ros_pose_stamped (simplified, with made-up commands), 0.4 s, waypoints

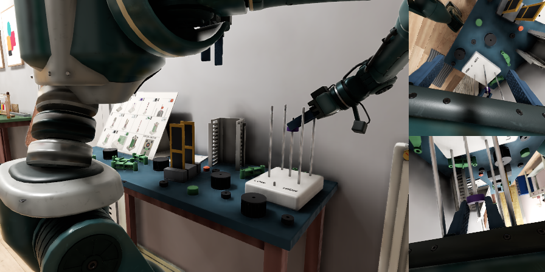R 468 -184 191, -8 82 -57, -100 -10 -1, 28. L 284 -51 359, 1 0 -100, 87 50 0, 110. Base. Camera -184 -521 285, 67 72 -18, 73 -68 0
right_pose: {position: {x: 0.4679, y: -0.1836, z: 0.1909}, orientation: {x: -0.658, y: 0.593, z: 0.342, w: 0.314}}
right_gripper: {position: 0.0284}
left_pose: {position: {x: 0.2843, y: -0.0510, z: 0.3591}, orientation: {x: 0.500, y: 0.866, z: 0.000, w: 0.004}}
left_gripper: {position: 0.1100}
base: {forward: 0.0000, left: 0.0000, turn_left: 0.000}

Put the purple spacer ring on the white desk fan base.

right_pose: {position: {x: 0.4680, y: -0.1836, z: 0.1192}, orientation: {x: -0.658, y: 0.594, z: 0.342, w: 0.314}}
right_gripper: {position: 0.0261}
left_pose: {position: {x: 0.2842, y: -0.0509, z: 0.3592}, orientation: {x: 0.500, y: 0.866, z: 0.000, w: 0.004}}
base: {forward: -0.0001, left: 0.0002, turn_left: 0.000}
